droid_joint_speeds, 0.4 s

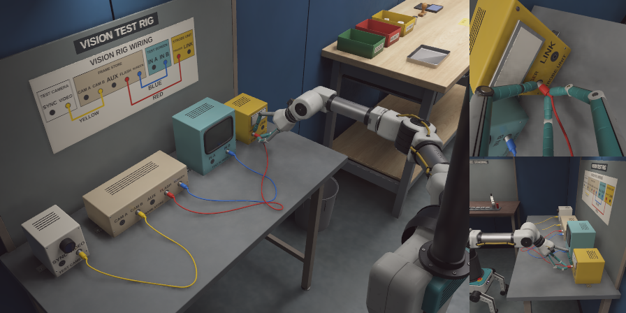R joints 81 49 -73 58 -101 46 0, 866 -373 45, 68 9 -73, -72 -9 -69, 18, tips 0 -27 199, 7 6 198, -8 6 198. Torso joints 279. Base. Camera -141 605 1010, 61 -51 -60, -66 -75 -2

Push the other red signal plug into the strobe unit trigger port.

[0.00, 0.01, 0.00, 0.01, 0.00, 0.00, 0.01, 0.80, 0.000, 0.004, -0.002, 0.074, 0.020, 0.012, -0.063, 0.018, 0.015, 0.000, 0.000, 0.000, 0.000]
